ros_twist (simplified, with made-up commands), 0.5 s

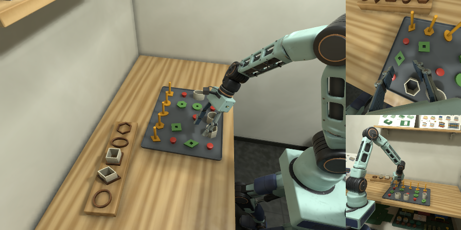R 439 -161 918, 37 26 -89, 56 -83 0, 64. Base. Camera 454 461 1606, 13 -69 -71, -98 -20 1

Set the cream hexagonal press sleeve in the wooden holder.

twist: {linear: {x: -0.086, y: -0.077, z: -0.010}, angular: {x: 0.00, y: 0.00, z: -0.02}}
gripper: {position: 0.064}
cmd_vel: {linear: {x: 0.000, y: 0.000}, angular: {z: 0.000}}
